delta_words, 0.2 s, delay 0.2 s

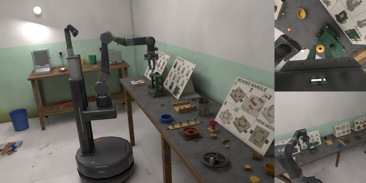R 89 466 1993, 0 100 0, 87 0 -49, 28. Base. Camera 688, -2 32 95, 100 8 0

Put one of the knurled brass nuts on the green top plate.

R down 6 away 1 close 27 B500500500
